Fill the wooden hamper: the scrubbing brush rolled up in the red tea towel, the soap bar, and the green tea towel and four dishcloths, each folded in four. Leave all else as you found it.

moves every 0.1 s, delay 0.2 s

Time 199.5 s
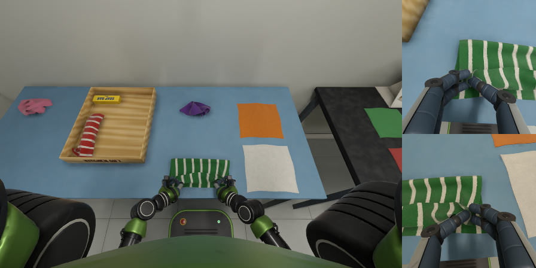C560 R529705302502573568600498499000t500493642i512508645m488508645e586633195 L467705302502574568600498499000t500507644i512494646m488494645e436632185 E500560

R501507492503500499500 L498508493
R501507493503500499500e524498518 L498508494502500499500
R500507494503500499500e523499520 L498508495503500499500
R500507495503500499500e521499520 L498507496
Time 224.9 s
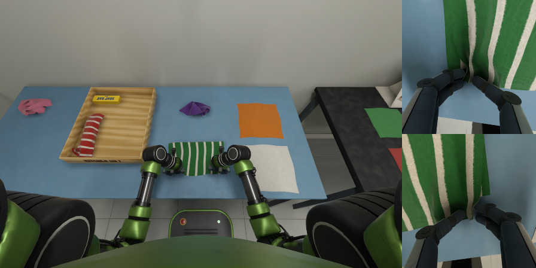C560 R524714318505600500600495497016t500484644i512517647m488518647e558653233 L465714315489599501599511495013t500514644i512483646m488483647e443653230 E500560

Rt500492503
Rt500492503 Lt500508502
Rt500498502i500497500m500497500 Lt500502502i500503500m500502500
R499504499500500498500t500502499i500497499m500496499 L502503499t500498500i500503499m500503499
R497504499500500497500t500507497i500494498m500493498 L503504499i500503500m500503500
R497504499499500496500t500511496i500492497m500492497 L503504499t500498499i500502499m500502499
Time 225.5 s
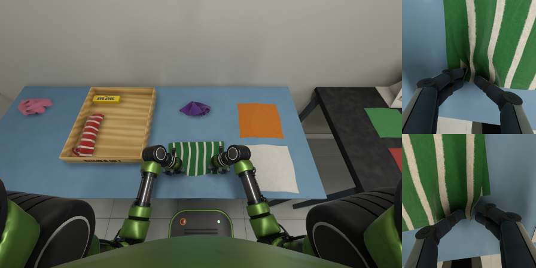C560 R523714318505600500600495497017t500483645i512517647m488517647e558653234 L465714315489599501599511495016t500517645i512483647m488483647e443653230 E500560

R498503500 L502504499t500496499i500505499m500505499
R498502500500500497500 Lt500493497i500507497m500507497
R498502499i500497499m500496499 L501503499t500494498i500507498m500507498
R498501499500500498500t500501500i500497500 L501502499t500496499
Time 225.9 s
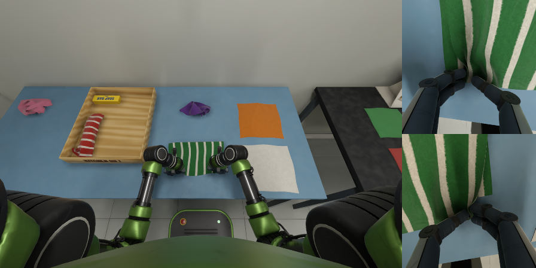C560 R522715318508600500600492497000t500493642i512509644m488510644e559653234 L466714315490599501599511495007t500512643i512487646m488487646e443653230 E500560

R498501499t500501500 L502501499
R498501499 L502501499t500497500i500504499m500504499
R498501499t500502500i500497499m500496499 L502501499
Lt500497499
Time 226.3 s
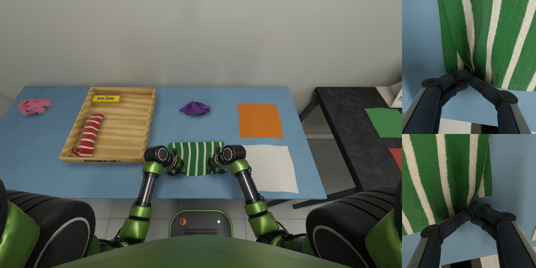C560 R522715318510599500599490497000t500495641i512508644m488508644e559653235 L467715315489599501599511495000t500507642i512491645m488491645e443653230 E500560

Lt500497499i500505498m500505498
Ri500496499
Rt500502500m500495499
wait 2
R500496500t500503499i500495498 L500496500
R501491502m500495498 L500491502
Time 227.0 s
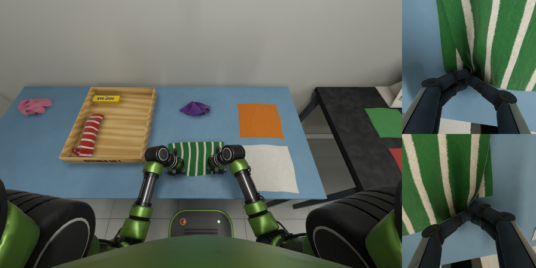C560 R521715318511599500599489497000t500495642i512508645m488508645e559654235 L467715315489599501599511495000t500506642i512491645m488491645e443653230 E500560

R501486504m500495498 L499486504
R501484504 L499484503
R501484503 L499484503
R502484503 L499484503
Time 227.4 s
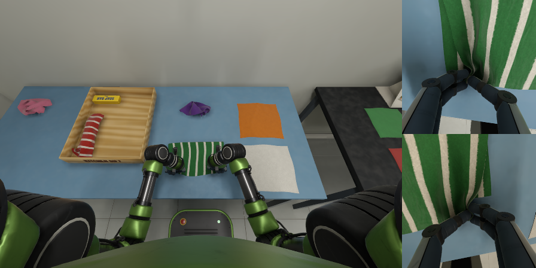C560 R522712318510599500599490497000t500495642i512507645m488507645e559654235 L467712316489599501599511495000t500506642i512491645m488491645e443653231 E500560

R502485503 L499485503
R501485503 L499485503
L500490502
R500495500
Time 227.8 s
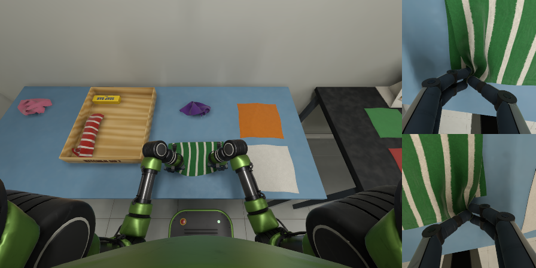C560 R522707320510599500599490497000t500495642i512507645m488507645e558654237 L467706317489599501599511495000t500506642i512491645m488491645e443653232 E500560

hold
L500499499
hold
hold
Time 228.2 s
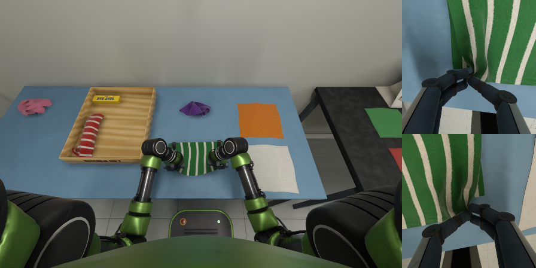C560 R522704320510599500599490497000t500495642i512507645m488507645e558654237 L467704318489599501599511495000t500506642i512491645m488491645e444653233 E500560

hold
hold
R500500500 L500500500
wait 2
R500500499
hold
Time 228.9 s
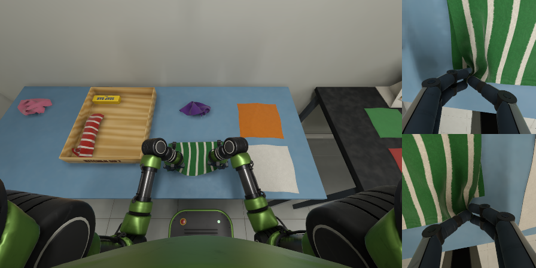C560 R522704321510599499599490497000t500495642i512507645m488507645e558654238 L467704318489599500599511495000t500506642i512491645m488491645e444653233 E500560

hold
R503491507504499501500 L497491506504499498500
R506483515507497502500 L494483513507497496500
R507478521509496503500 L492478519509496495500
R507478523510496503500 L492478520509496495500
R506478524510496503500 L493479522510497495500
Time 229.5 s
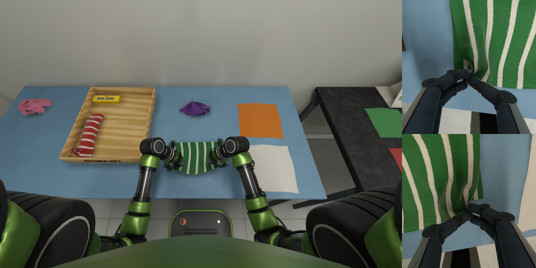C560 R523702323509600504600491498000t500495642i512507645m488507645e557654238 L466701320491600504600509497000t500506642i512491645m488491645e444653233 E500560

R505479524510496503500 L493480522510497495500
R504480525509496503500 L494481523510497495500
R504481526509497503500 L495482524509496496500
R502482527508498502500 L496482526509497497500
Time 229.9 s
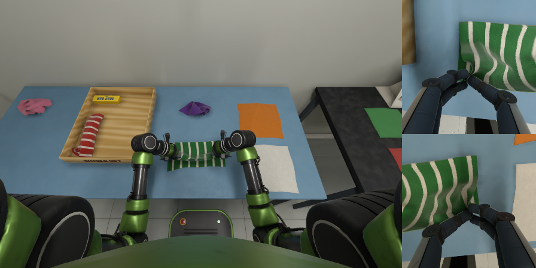C560 R525694332505599516600495502000t500495642i512507645m488507645e556654241 L463694329498599516600502502000t500506642i512491645m488491645e445654235 E500560

R501483528507499501500 L497482528507499498500
R500482530506500500500 L497482529506500499500
R499482531506500499500 L498482532506500500500
R499483532506500499500 L498483532506500500500
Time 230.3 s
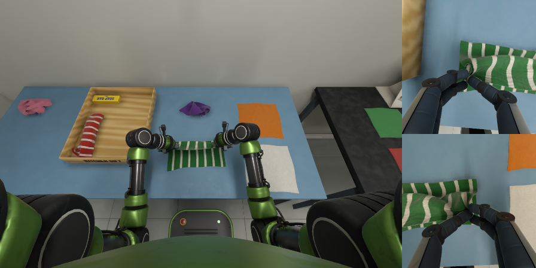C560 R526687343501597526600498505000t500495642i512507645m488507645e555654247 L462687339501597526600497505000t500507642i512491645m488491645e445654239 E500560

R498485531506500500500 L499485531506500500500
R498488528506500500500 L499488528506500500500
R498492526506500500500 L499492526505500500500
R499498524503500500500 L499498523
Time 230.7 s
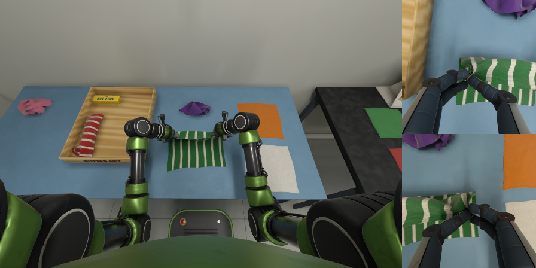C560 R525681355502595533600497505000t500495642i512507645m488507645e554653255 L461681350502594533600497505000t500507643i512491645m488491645e445654248 E500560

R499503523500500500500 L499503521500500500500
R500509522498500500500 L499509520499500500500
R500513522498500500500 L499513520498500500500
R500515520498500500500 L500515517498500500500
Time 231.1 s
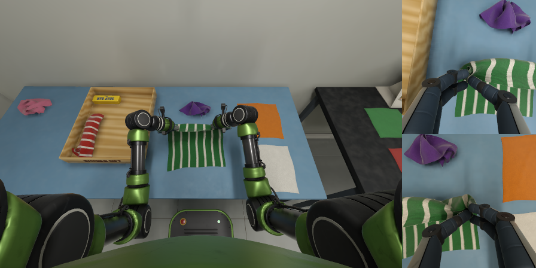C560 R525680364502593536600496505000t500495642i512507645m488507645e553652263 L460680360502593536600496505000t500507643i512491645m488491645e445653256 E500560

R500514517498500500500 L500514515497500500500
R500512512498500500500 L500512510
R500508507498500500500 L500508507498500500500
R500503501 L500503501
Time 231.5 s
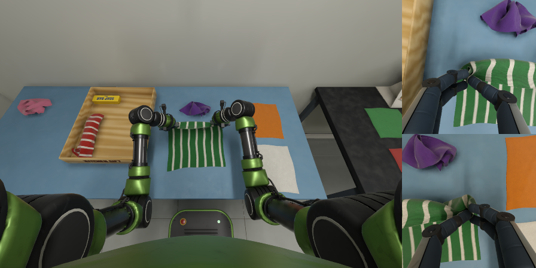C560 R525686372502594533600496505000t500495642i512507645m488507645e552651270 L460685366502594533600497505000t500507643i512491645m488491645e445652262 E500560

R500498496501500500500 L500498496501500500500
R500494490503500500500 L500494489503500500500
R501491485503500500500 L501491484
R501490481503500500500 L501490480503500500500
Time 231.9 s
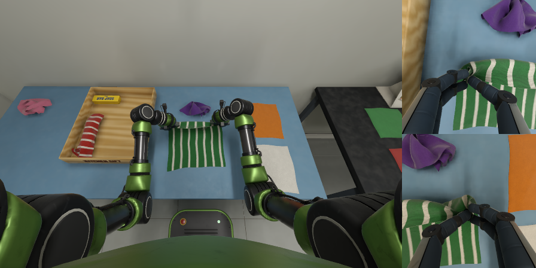C560 R525688373502595532600496505000t500495642i512507645m488507645e552650272 L460687368502595532600497505000t500507643i512491645m488491645e444652264 E500560

R501490479503500500500 L501490478503500500500
R501493478503500500500 L501493477503500500500
R501495478 L501495477
R501498478 L501499476
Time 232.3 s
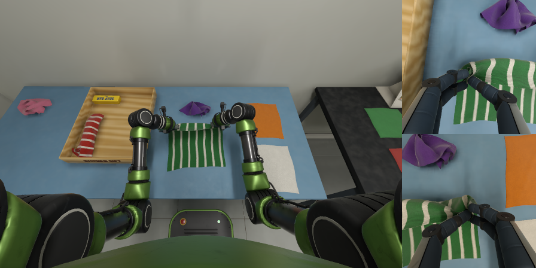C560 R525684368502593535600496505000t500495642i512507645m488507645e553652265 L460684362502594535600496505000t500507643i512491645m488491645e445653257 E500560

R501502477499500500500 L501503475499500500500
R501508476498500500500 L501507474498500500500
R501511475497500500500 L501510473497500500500
R501514474497500500500 L501514472497500500500
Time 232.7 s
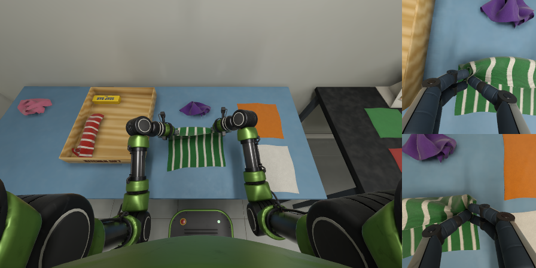C560 R525684360502593537600496504000t500495642i512507645m488507645e554653257 L461684353502593537600496505000t500507643i512491645m488491645e445654248 E500560

R501516473497500500500 L501516472497500500500
R501517474497500500500 L501517473497500501500
R501517476497500500500 L501517475497500501500
R501516478497500500500 L501516477497500500500
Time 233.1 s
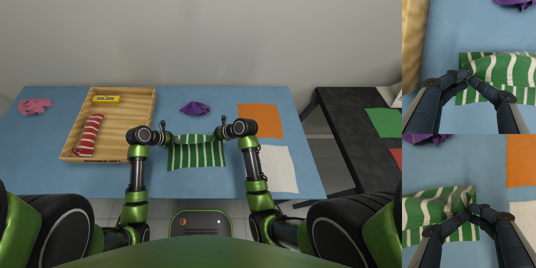C560 R525689351502594533600496505000t500495642i512507645m488507645e555654249 L461688344502594533600496505000t500507643i512491645m488491645e445654240 E500560

R501516480496500501500 L501516479496500500500
R501515481496500501500 L501515481496500500500
R501516482496500500500 L501516482496500500500
R501516482496500500500 L500516482496500500500
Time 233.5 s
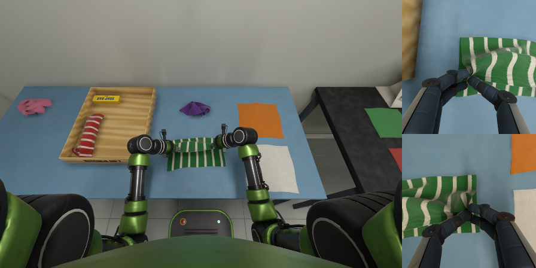C560 R526695343502596530600497505000t500495642i512507645m488507645e556654243 L462695335501596529600497505000t500507643i512491645m488491645e445653233 E500560

R501517483496500500500 L500517482496500500500
R501517484496500500500 L501517484496500501500
R501516486496500500500 L501517486496500501500
R501511491 L501511491
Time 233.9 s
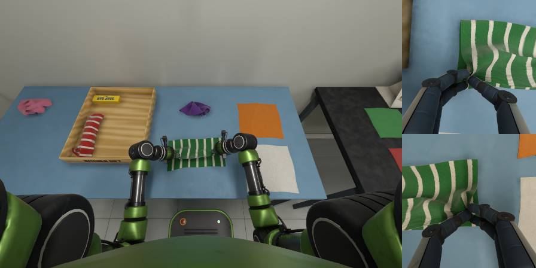C560 R526701336501597525600498505000t500495642i512507645m488507645e557654239 L462701329501597524600497505000t500507643i512491645m488491645e446653228 E500560

L500505495
R500501498
hold
hold
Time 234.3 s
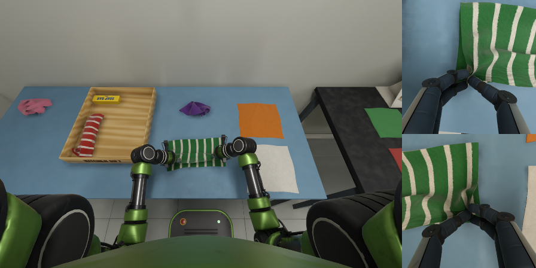C560 R526706333501598521600498505000t500495642i512507645m488507645e557654237 L462705326501598521600498505000t500507643i512491645m488491645e445652227 E500560

R500503497499500500500 L500503498499500500500
R500506494498500500500 L500506496498500500500
R501509492497500500500 L500509494497500500500
R501509491497500501500 L500509494497500500500
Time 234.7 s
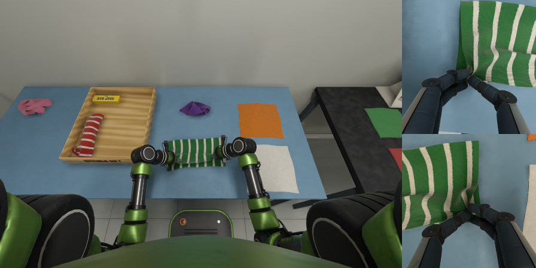C560 R526706332501598520600498505000t500495642i512507645m488507645e557654237 L462706325501598520600498505000t500507643i512491645m488491645e445652227 E500560

R501509491 L499509494497500500500
R500509491498500500500 L499509494498500500500
R500509492497500500500 L499509494498500500500
R500509492497500500500 L500509494498500500500
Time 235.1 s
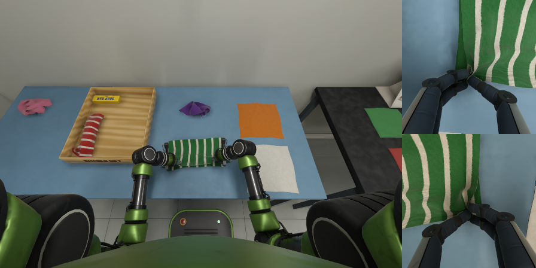C560 R526710329500599517600499505000t500495642i512507645m488507645e557654236 L462710323501599516600498505000t500507643i512491645m488491645e445652227 E500560

L500506496498500500500
hold
R500500499
hold
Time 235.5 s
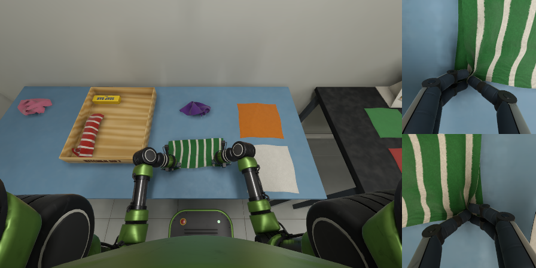C560 R526713327501599514600499505000t500495642i512507645m488507645e557654235 L462713322501599514600498505000t500507643i512491645m488491645e446652227 E500560

hold
R501500499i500496499 L499499499i500505499
R502500499t500500501i500499499m500498499 L498499499t500497499i500504499m500504499
R503499499t500494502i500504501m500504501 Lt500499500i500502500m500502500
R503499500t500490503i500507502m500507502 L498499499t500506502i500496501m500496501
R503499500t500487503i500511502m500511502 L497499499t500512502i500491501m500491501
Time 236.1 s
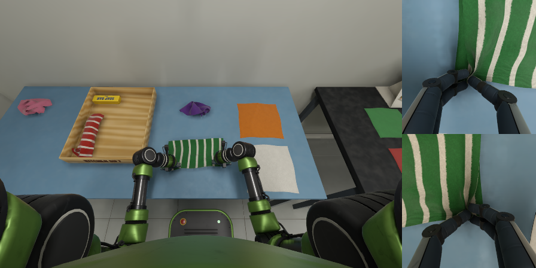C560 R527713327500599514600499505000t500494643i512507645m488507645e557654235 L461713322501599514600498505000t500507643i512491645m488492645e446652227 E500560

Rt500493502i500506501m500506501 Lt500509502i500493501m500493501
R502499499t500492500i500508500m500508500 L498500499t500511502i500490501m500490501
R503499499t500497500i500503500m500503500 L498499499t500505500i500495500m500495500
R503499499t500492500i500508500m500508500 L497499498t500508500i500492500m500492500
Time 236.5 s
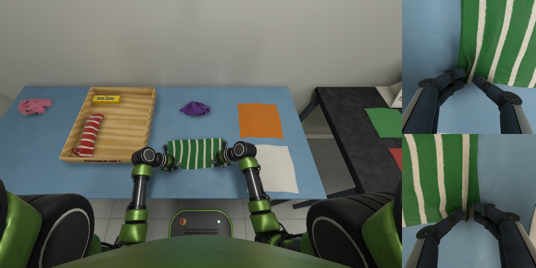C560 R528713327500599514600499505017t500483646i512516647m488516647e557654235 L461712322501599514600498505015t500517645i512484646m488485646e446652227 E500560

R503499499 L497498498m500494500
R502496498 L498497498
R502494498 L498494498
R502490498 L497490497
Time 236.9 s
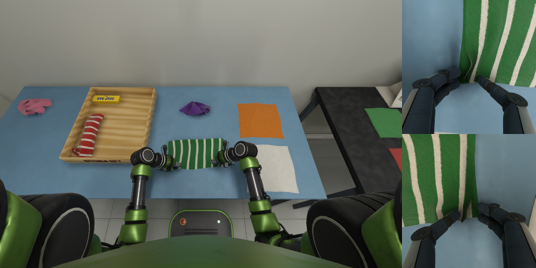C560 R529713327500599514600499505032t500475646i512524647m488524647e557654235 L460712321501599514600498505032t500525645i512476647m488476647e446652227 E500560

R503487497 L497487497
R503485497 L497485497
R503484497t500498500i500502500m500502500 L497484497t500502500i500498500m500498500
R504485499 L496485498
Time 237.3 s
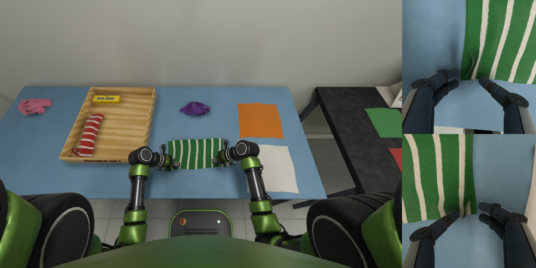C560 R530709327500599514600499505034t500474646i512525647m488525647e557653234 L459709321501599514600498505034t500526645i512475647m488475647e446652226 E500560

R506486499500501500500t500497500i500503500m500503500 L494486500500501501500t500503500i500497500m500497500
R508486501 L492486501
R509486501500502500500t500497500i500503500m500503500 L491486502500502500500t500503500i500497500m500497500
R510486502 L489486503500502500500
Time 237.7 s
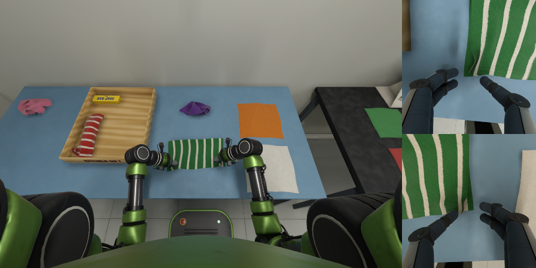C560 R531704327500599514600499504039t500471646i512527647m488527647e557653234 L457703320500599514600499505039t500529645i512473647m488473647e447652226 E500560

R512486502500502500500t500497500i500503500m500503500 L488486504t500503500i500497500m500497500
R514486503 L486486505500501500500
R515486504500502500500t500497500i500503500m500503500 L485486506500502500500t500503500i500497500m500497500
R516485505 L483485507
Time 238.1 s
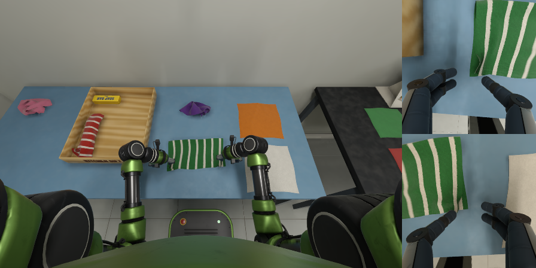C560 R535699327501599514600499502045t500468646i512530647m488530647e556653234 L453698322501599514600499503044t500532645i512470647m488470647e448653228 E500560

R516486505 L484486507500502501500i500498500
R511490504500501500500 L489491504
L494495502
hold
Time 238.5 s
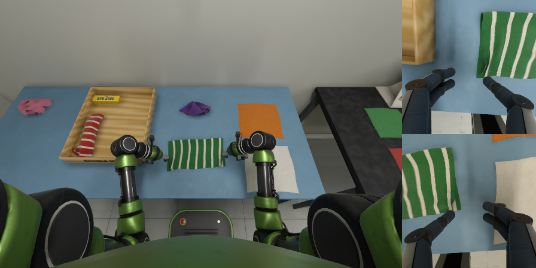C560 R541694330500599514600499501049t500466646i512532647m488532647e555654237 L447693324501599514600499500049t500534645i512468647m488468647e448653233 E500560

hold
hold
R492501496501500500500t500499500i500501500m500502500 L507501513499500500500t500501500i500499500m500499500
R483502494502499499500t500498500i500502500 L513502526498499500500t500502500i500498500m500498500
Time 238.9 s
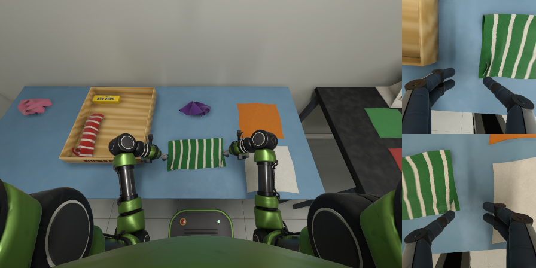C560 R542693330501599514600499500049t500466646i512532647m488532647e555654237 L446693325500599514600500500049t500534645i512467647m488468647e448653234 E500560

R477502493503499499500 L518502535497499500500
R476502494503499499500t500498500i500502500m500502500 L519502535497499500500t500502500i500498500m500498500
R476503494503499499500 L520502533497500500500
R475504494503499499500t500498500i500502500m500502500 L521503531497500500500t500502500i500498500m500498500
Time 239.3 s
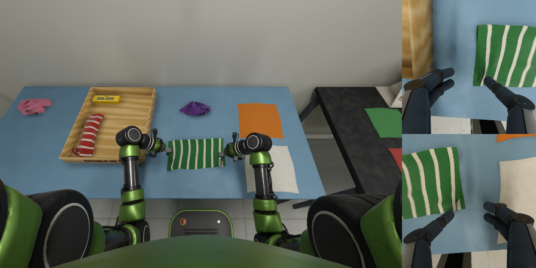C560 R536694328502599516600498501052t500465646i512534647m488534647e556654235 L451694334500599511600500501052t500535645i512466647m488466647e446654242 E500560

R475504494503499499500 L522503527497500500500
R475504495503499499500i500502500m500502500 L522504525497499500500t500502500i500498500m500498500
R474504496503499499500 L523504521497499500500t500501500
R474505497503499499500 L523505518
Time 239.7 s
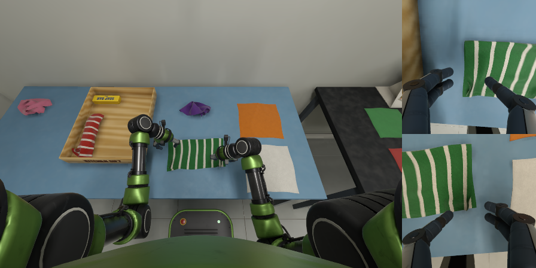C560 R527695326503598520600496502056t500463646i512536647m488536647e558653232 L458695345500600506600500501056t500537645i512464647m488464647e445654255 E500560

R474505498t500499500 L524505516498500500500
R474505499 L525505513
R473506499 L527506512
R473507500 L527507511499499500500
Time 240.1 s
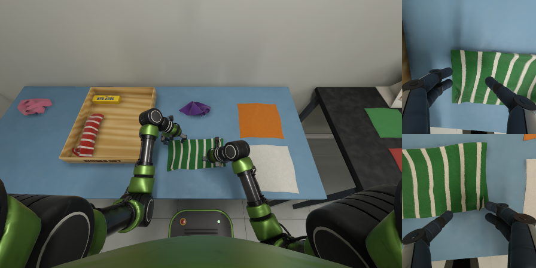C560 R517697326505597523600495503057t500462646i512536647m488537647e560653232 L467697352499600503600501502057t500538645i512463647m488464647e446652264 E500560

R473508499 L528507510
R473508499 L529507509
R472508500 L531509506500500500500
R471508500 L532509505499500500500
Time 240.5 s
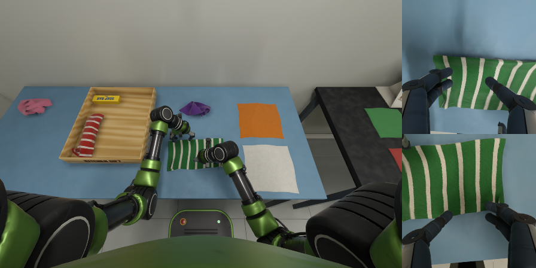C560 R507700326505597523600495503058t500462646i512536647m488537647e560654236 L477700356499600501600501503057t500538645i512463647m488464647e448651269 E500560

R471509500 L533510503
R473509501 L532509501
R482506500 L522506500500500500500
R491503499
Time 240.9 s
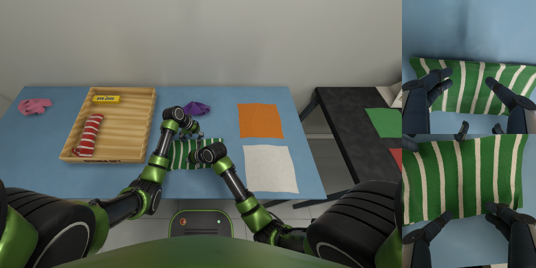C560 R497703326505597523600495503058t500462646i512536647m488537647e558654241 L489704358498600500600502503057t500538645i512463647m488463647e452649273 E500560

L502500499
hold
hold
R500506501 L500506497
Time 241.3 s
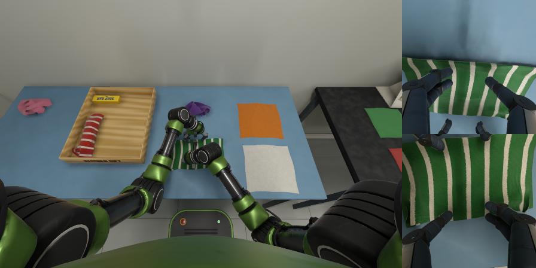C560 R493705326504597523600495503058t500462646i512536647m488537647e557654243 L493705358498600500600502503057t500538645i512463647m488463647e453649274 E500560

R499512502500501500500 L501512496500501500500
R499515502 L501516495
R499514501500502500500 L501514495500502500500
R500512500 L500512496
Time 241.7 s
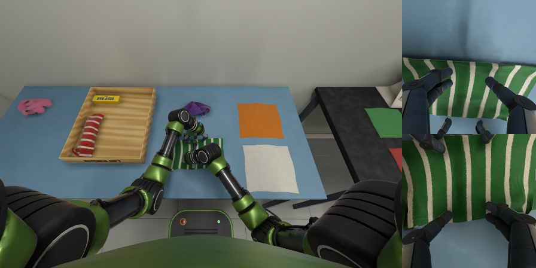C560 R493708327505597522600495502058t500462646i512536647m488537647e557654243 L493708358498600500600502502057t500538645i512463647m488463647e453649274 E500560

R500510500 L500510498
R500508499 L500508499
R500507499 L500507499
R500505499 L500506499
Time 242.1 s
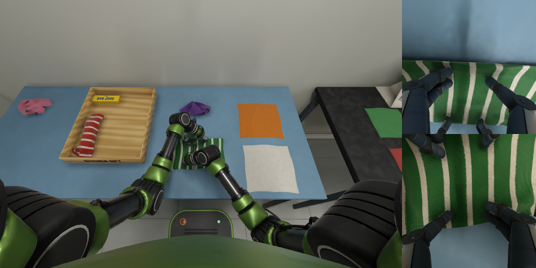C560 R493712327505597522600495501058t500462646i512536647m488537647e557654243 L493712357498600500600502501057t500538645i512463647m488463647e453649274 E500560

R500504499 L500504499
hold
Rt500501500i500499500m500499500 Lt500499500i500501500m500501500
Rt500505499i500496499m500496499
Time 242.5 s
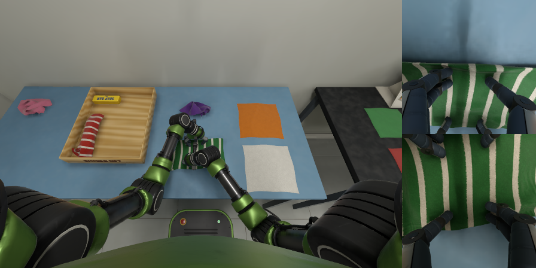C560 R493714327505597523600495501058t500462646i512536647m488537647e556654244 L493714357499600500600501501057t500537645i512463647m488463647e453649274 E500560

Rt500510498i500493499m500492499 Lt500494500i500505500m500505500
Rt500517496i500487498m500486498 Lt500487498i500510499m500510499
Rt500519495i500485497m500484497 Lt500479495i500517497m500517497
Rt500512498i500489499m500488499 Lt500478494i500518496m500518496
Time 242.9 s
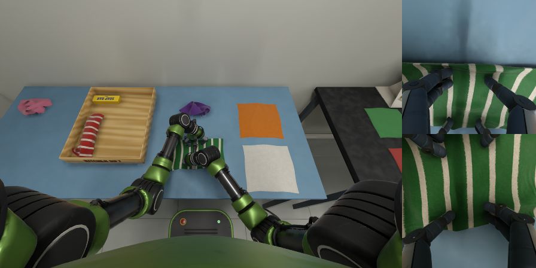C560 R493714328505597523600495501047t500469644i512532646m488534646e556654244 L493714357499600500600501501052t500535645i512465647m488466647e453649274 E500560

Rt500504500i500495500 Lt500487496i500512497m500512497
Rt500497502i500501501m500500501 Lt500499500i500503500m500503500
Rt500491503i500506502m500505502 Lt500510504i500494502m500493502
R500501499500500499500t500487503i500510502m500509502 Lt500517505i500488503m500488503
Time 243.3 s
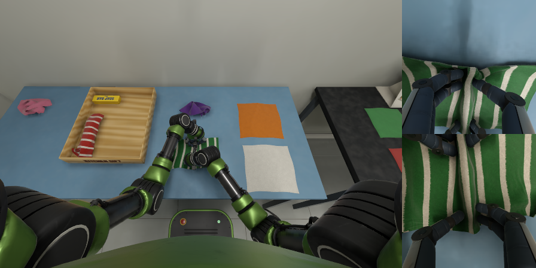C560 R493714327505597522600495501020t500483642i512520644m488520644e556654244 L493715357498600500600502501013t500513640i512483643m488483643e453649274 E500560

Rt500491502i500507501m500508502 Lt500513504i500490503m500490503
Rt500494502m500508503 Lt500510503i500492502m500492502
Rt500498501i500500501m500503501 Li500496502m500496502
Rt500504500i500496500m500498501 Lt500503502i500499501m500499501
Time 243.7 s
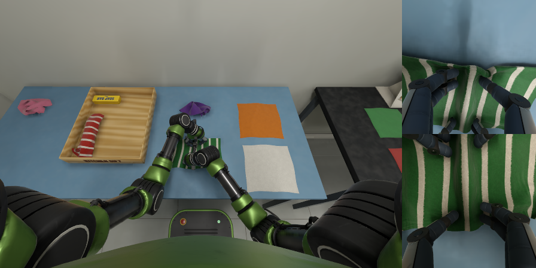C560 R493714328506597523600494501037t500473644i512528646m488526645e556654244 L493714357498600500600502501036t500527644i512473646m488473646e453649274 E500560

Rt500510497i500491498m500493498 Lt500495499i500505499m500505499
R501502499500500499500t500518495i500486496m500486497 Lt500486496i500512497m500512497
Rt500519494i500485496m500484496 Lt500477492i500518495m500518495
Rt500512497 Lt500478491i500518494m500518494
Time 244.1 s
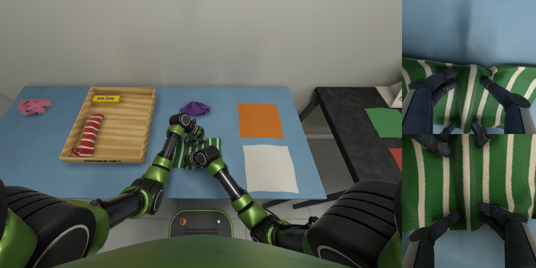C560 R493714328506597522600494501028t500478643i512522645m488524645e556654244 L493714357499600500600501501035t500526645i512474646m488474646e453649274 E500560

Rt500503500i500495500m500495500 Lt500488496i500512497m500512497
R499500499500500499500t500496502i500501501m500501501 Lt500499502i500504501m500504501
Rt500490504i500507503m500506503 Lt500502503i500501501m500501501
R500500499500500499500t500487505i500510503m500509504 L500500499500500501500t500504503i500498501m500498501
